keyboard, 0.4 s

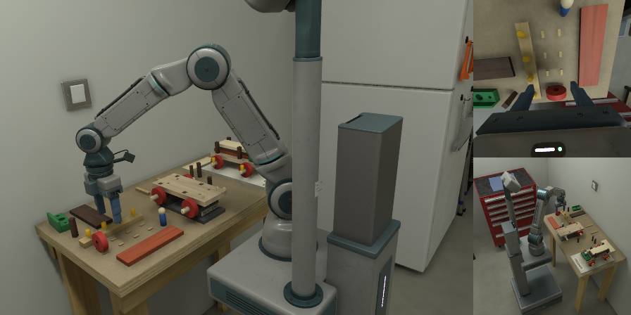R -378 483 895, 0 100 0, 76 0 -65, 72. Base. Camera 575, -2 35 94, 100 5 0

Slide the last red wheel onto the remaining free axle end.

> a19 f7 s31
